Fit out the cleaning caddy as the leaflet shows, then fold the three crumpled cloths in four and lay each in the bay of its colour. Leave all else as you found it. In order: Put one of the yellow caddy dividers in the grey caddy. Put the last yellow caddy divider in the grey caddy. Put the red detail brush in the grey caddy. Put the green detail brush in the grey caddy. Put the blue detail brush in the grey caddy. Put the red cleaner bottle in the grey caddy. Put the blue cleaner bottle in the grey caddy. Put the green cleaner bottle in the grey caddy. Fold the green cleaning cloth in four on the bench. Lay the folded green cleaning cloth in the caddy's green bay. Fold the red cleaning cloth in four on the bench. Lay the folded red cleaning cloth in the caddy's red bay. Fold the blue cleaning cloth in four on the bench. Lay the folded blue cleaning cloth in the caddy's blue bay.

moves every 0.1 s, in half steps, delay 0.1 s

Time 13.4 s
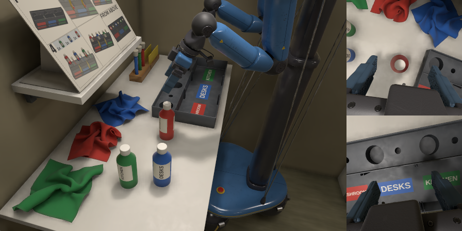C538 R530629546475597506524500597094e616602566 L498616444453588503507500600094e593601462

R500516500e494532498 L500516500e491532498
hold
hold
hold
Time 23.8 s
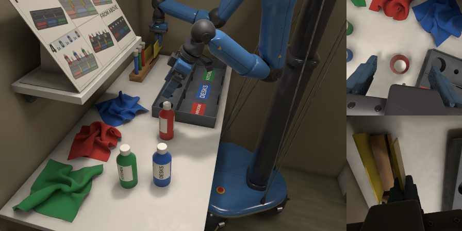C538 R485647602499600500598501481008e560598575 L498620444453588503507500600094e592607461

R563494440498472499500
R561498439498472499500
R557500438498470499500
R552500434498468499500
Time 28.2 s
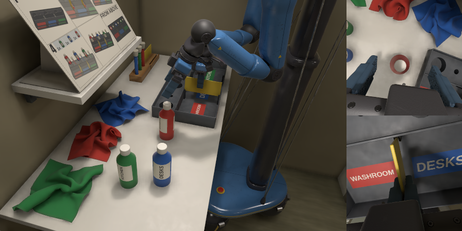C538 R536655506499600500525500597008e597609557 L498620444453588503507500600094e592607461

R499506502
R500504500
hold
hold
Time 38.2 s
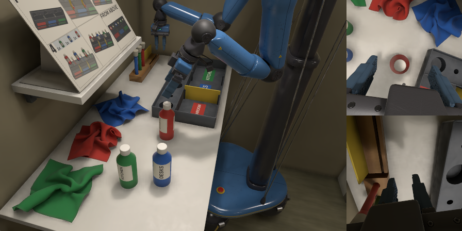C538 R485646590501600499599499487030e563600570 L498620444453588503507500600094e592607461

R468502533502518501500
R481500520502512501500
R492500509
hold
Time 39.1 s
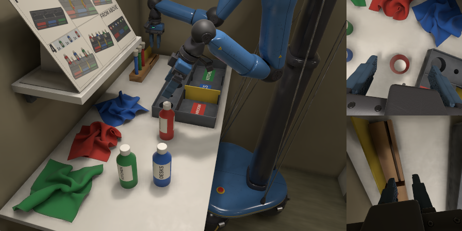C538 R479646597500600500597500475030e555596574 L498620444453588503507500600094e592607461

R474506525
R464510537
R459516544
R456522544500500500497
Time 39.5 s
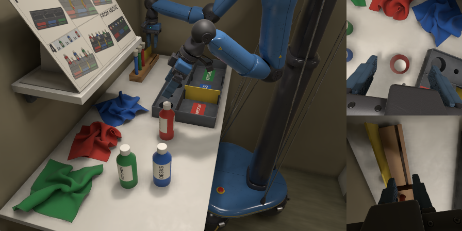C538 R473648602500600500597500475030e549591578 L498620444453588503507500600094e592607461

R462528536
R474532525
R490540512
R497544503
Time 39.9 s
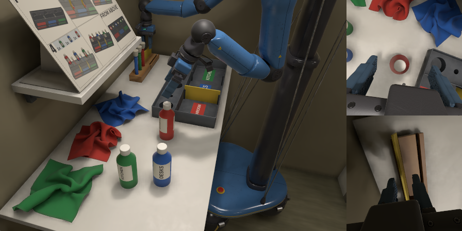C538 R465655610501600500597499475030e539581583 L498620444453588503507500600094e592607461

R500542500
R500534500
R500524500
R499514502
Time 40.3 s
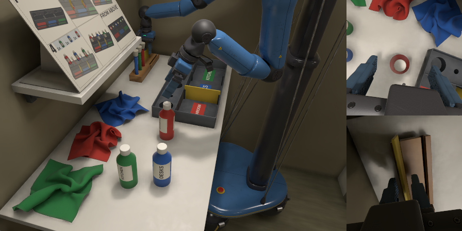C538 R465664611500600500597500476027e535577585 L498620444453588503507500600094e592607461

R500506500
hold
hold
R500500500
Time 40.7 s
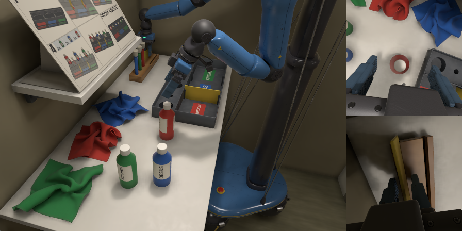C538 R465666611500600500597500476027e534575585 L498620444453588503507500600094e592607461

hold
hold
R500498500500502500473
hold
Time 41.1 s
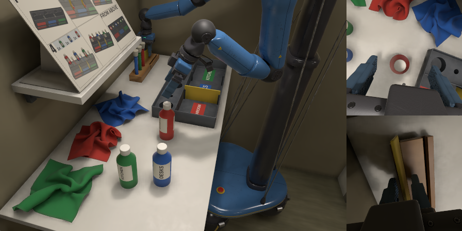C538 R465666611500600500597500475027e534575585 L498620444453588503507500600094e592607461

hold
hold
hold
R500500500
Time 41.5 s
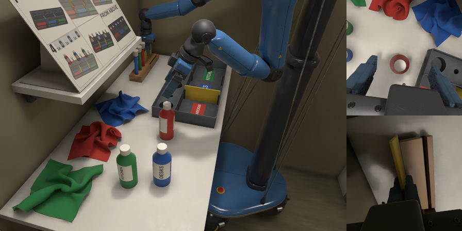C538 R465666611500600500597500475008e534575585 L498620444453588503507500600094e592607461

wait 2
R500494500
R500488500
R500480500
R501470498
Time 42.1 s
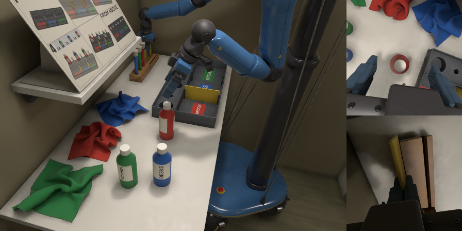C538 R465664611500600500597500475008e535576585 L498620444453588503507500600094e592607461

R503458500
R506452499
R514448496
R526450490
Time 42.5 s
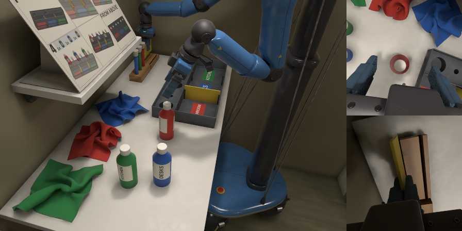C538 R465656611500600500597500475008e539581583 L498620444453588503507500600094e592607461

R544458485
R558466480
R562480479
R559492479
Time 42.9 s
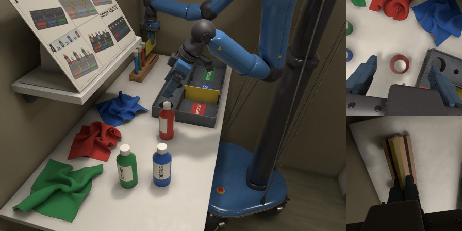C538 R474646608499600500597501475008e549591580 L498620444453588503507500600094e592607461

R545498483
R527500489
R512500495
R504500498
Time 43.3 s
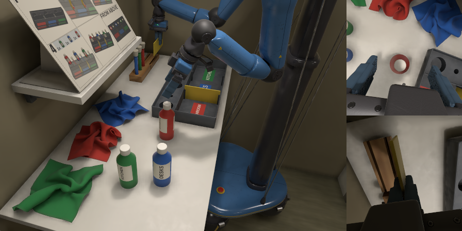C538 R484645604500600500597500475008e558597576 L498620444453588503507500600094e592607461

hold
hold
R507500495500494500500
R515500489500490500500
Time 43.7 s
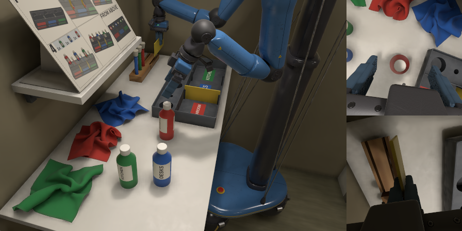C538 R484645604500600500597500475008e559597576 L498620444453588503507500600094e592607461

R528498479500484500500
R538498469500478500500
R548498462500470500500
R554498457500466500500
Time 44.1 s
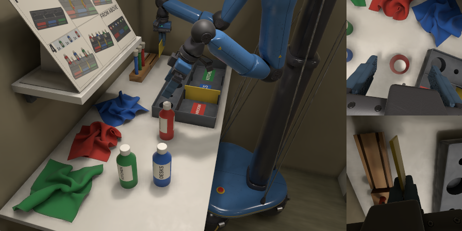C538 R490645599500600500599500486008e564601573 L498620444453588503507500600094e592607461

R557498456498466499500
R554498457498466499500
R551498457500466500500
R551500457500466500500
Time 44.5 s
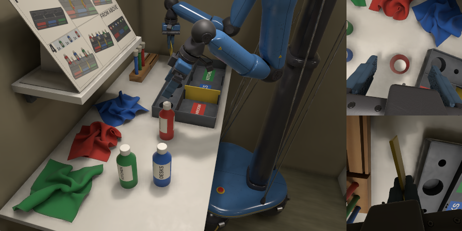C538 R502644590500600500599500513008e576606568 L498620444453588503507500600094e592607461

R550502458500464500500
R548502462500464500500
R546500460500466500500
R546500460500466500500
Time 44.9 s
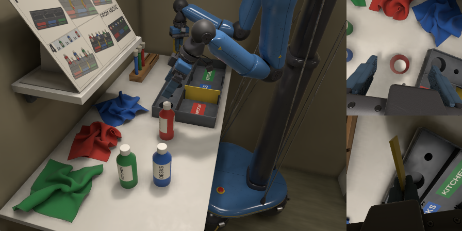C538 R513645581499600501592501539008e588608563 L498620444453588503507500600094e592607461

R546502460500466500500
R547502459500466500500
R547502459500466500500
R546500460500466500500
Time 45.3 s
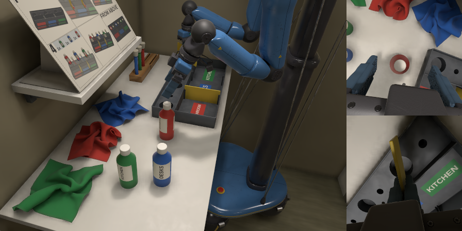C538 R523645572499600501579501562008e600609561 L498620444453588503507500600094e592607461

R546500460502464501500
R546502460502464501500
R546502460500466500500
R546502460500466500500
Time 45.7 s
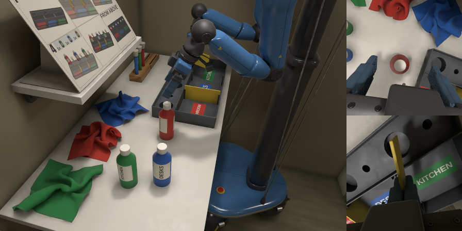C538 R533645563497600502559500581008e611608560 L498620444453588503507500600094e592607461

R546502460500466500500
R545504465499468502500
R538506469499474502500
R532508474500480503500
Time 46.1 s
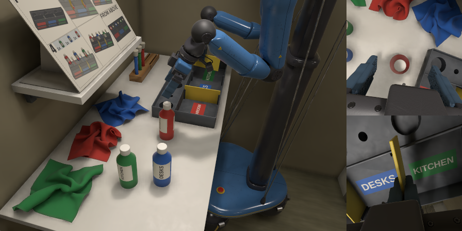C538 R543646554496600501537500593008e622606563 L498620444453588503507500600094e592607461

R523508482502486501500
R515506492500490500500
R507502495
hold
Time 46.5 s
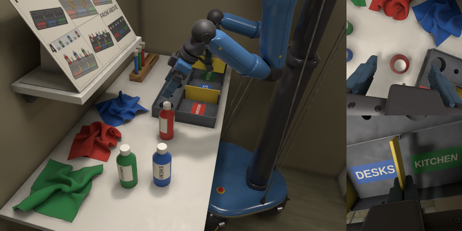C538 R548648550495600501525500597008e628605567 L498620444453588503507500600094e592607461

hold
hold
R500502500
R500508500
R499512502
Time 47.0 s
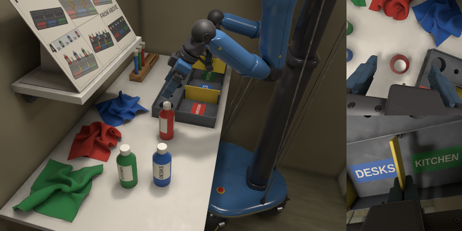C538 R549648550495600501525500597008e628605567 L498620444453588503507500600094e592607461

R499514502
R500516500
R501514498
R501510498500500503500
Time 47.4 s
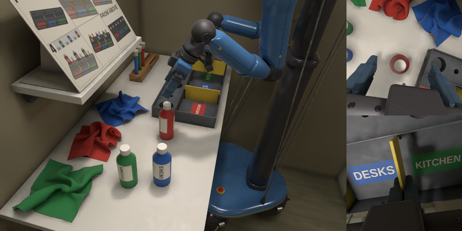C538 R549651550495600501525500597008e628605567 L498620444453588503507500600094e592607461

R503506500
R503502500500500500500
R503502500500500497500
R500504500498500496500
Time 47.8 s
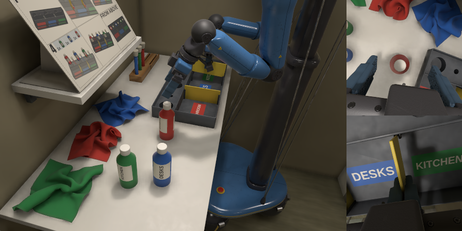C538 R549653550494600501525500597008e629604568 L498620444453588503507500600094e592607461

R498506499498500496500
R497508500499500494500
R499508502499500494500
R500508500498500496500
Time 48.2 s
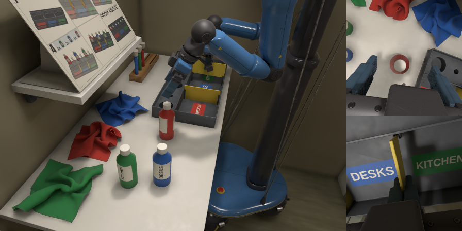C538 R549654550498600500525500597008e627605567 L498620444453588503507500600094e592607461

R500508500
R500508500
R500506500
R500502500501500498500
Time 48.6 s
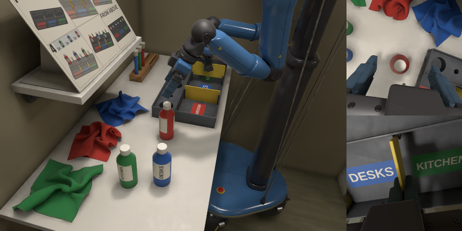C538 R549656550500600500525500597008e627605566 L498620444453588503507500600094e592607461

hold
hold
R500504500
R500510500
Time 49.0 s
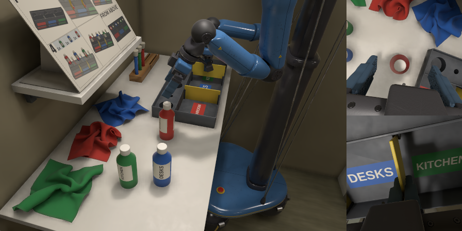C538 R549657550500600500525500597008e626605566 L498620444453588503507500600094e592607461

R500516500
R500520500
R500522500
R500522500
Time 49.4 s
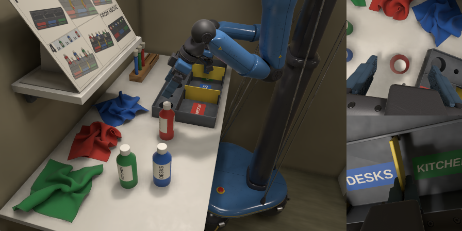C538 R549660550501600500525500597008e626605566 L498620444453588503507500600094e592607461

R500520500
R500516500
R500514500499500502500
R500510500
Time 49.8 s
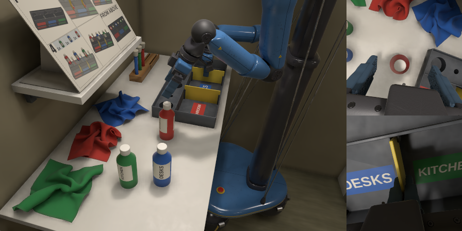C538 R549665550501600500525500597008e627605566 L498620444453588503507500600094e592607461

R500510500
R500510500
R500512500
R502514501
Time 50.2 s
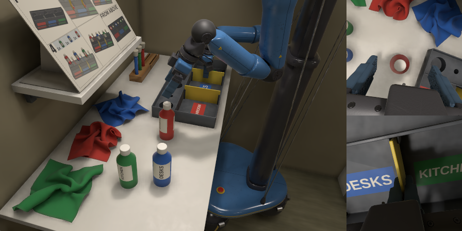C538 R549666550500600500525500597008e627605566 L498620444453588503507500600094e592607461

R502514501
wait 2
R502512501500500500510
R502508501500500500515
R502504501
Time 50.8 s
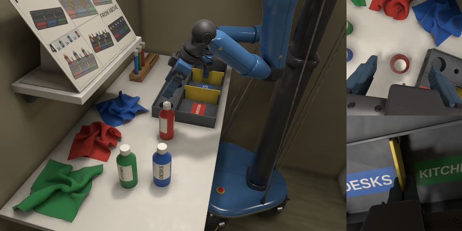C538 R548666550500600500525500597008e627605566 L498620444453588503507500600094e592607461

R500498500500500500518
R500494500
hold
hold
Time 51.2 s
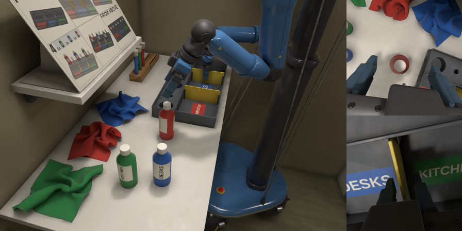C538 R549666550500600500525500597034e627605566 L498620444453588503507500600094e592607461

hold
hold
R500492500
R500482500
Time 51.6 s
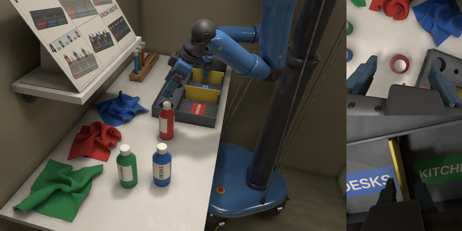C538 R549666550500600500525500597034e627605566 L498620444453588503507500600094e592607461

R500470500500500503500
R497458500502500504500
R489450504502500507500
R478450508504500511500
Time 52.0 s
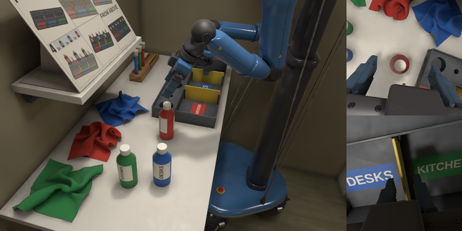C538 R548658550498600500525500597034e628605566 L498620444453588503507500600094e592607461

R459456515506500518500
R441462521506498524500
R426470524507498529500
R416474526507500532500
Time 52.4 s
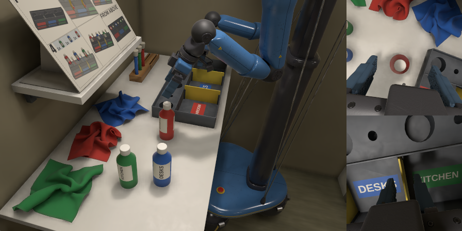C538 R538649554483598504524500597034e626605565 L498620444453588503507500600094e592607461

R413476529507502532500
R413476529509500533500
R415482531509500533500
R413488529509500533500
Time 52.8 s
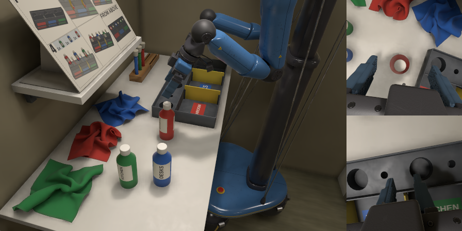C538 R519644560460591510524500597034e621607563 L498620444453588503507500600094e592607461

R413496529509500533500
R413504529509500530500
R413508529509500530500
R412510528507500532500
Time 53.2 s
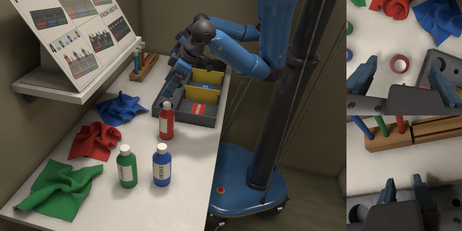C538 R500643567440578515524500597034e615608561 L498620444453588503507500600094e592607461

R413512529506500531500
R416512529507500529500
R426510524507500526500
R437508520505500522500
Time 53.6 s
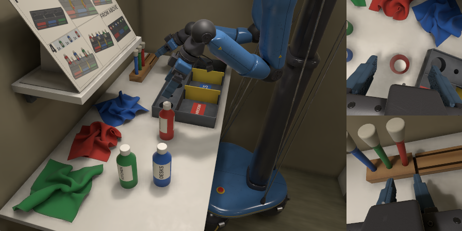C538 R481646573424562519524500597034e607609561 L498620444453588503507500600094e592607461

R456506515504500517500
R474504510504500511500
R487502503501500506500
hold
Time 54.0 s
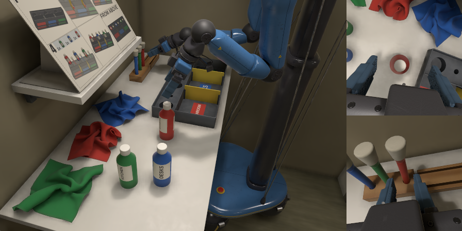C538 R472647576418553521524500597034e600609561 L498620444453588503507500600094e592607461

hold
hold
hold
R493504502
R482508503
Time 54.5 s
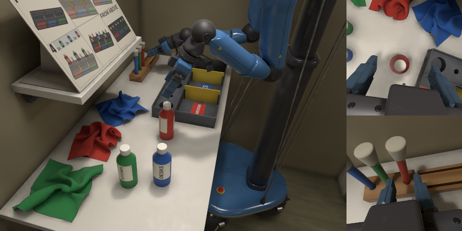C538 R472647576418553521524500597034e600609561 L498620444453588503507500600094e592607461

R471510507
R464512509
R464512509
R468506507
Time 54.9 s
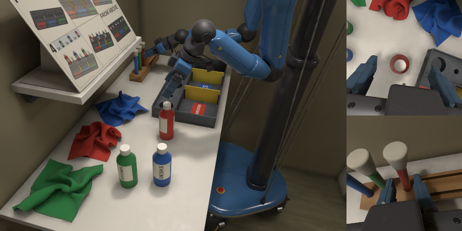C538 R465650578418553521524500597034e594609561 L498620444453588503507500600094e592607461

R475502505
R485502503
R493500502
hold
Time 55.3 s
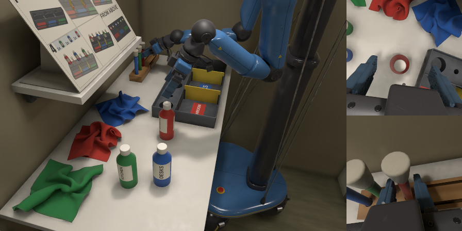C538 R460651579418553521524500597034e588608561 L498620444453588503507500600094e592607461

hold
hold
R500500500502500501466
hold
R501500498
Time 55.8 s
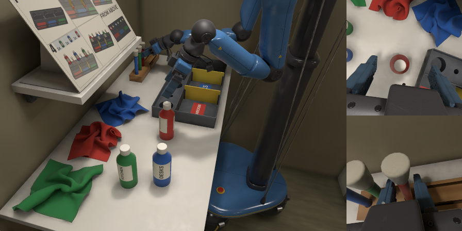C538 R460651579418553521524500597034e588608562 L498620444453588503507500600094e592607461

hold
hold
hold
hold
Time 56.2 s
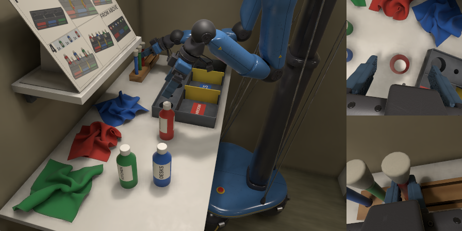C538 R460651579418553521524500597017e588608561 L498620444453588503507500600094e592607461

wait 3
R500496500
R500490500
R500482500
R500476500
R500470500
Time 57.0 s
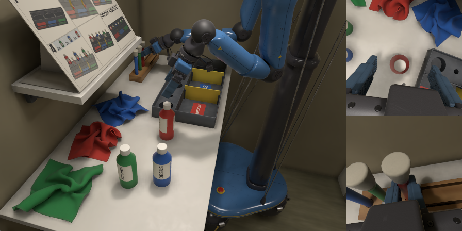C538 R460648579418553521524500597017e588608561 L498620444453588503507500600094e592607461

R501464498
R506460499
R508458499
R510460498
